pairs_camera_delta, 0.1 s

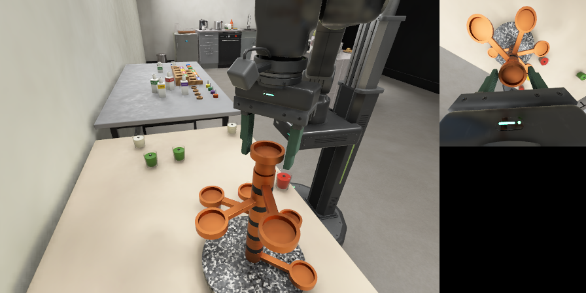R 79 11 370, -1 86 51, -82 -30 48, 65. Camera 502, 0 -86 -51

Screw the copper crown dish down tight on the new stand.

position x=+0 y=+0 z=-1 rotation rx=+0.0 ry=+0.1 rz=+0.1 grip=-24
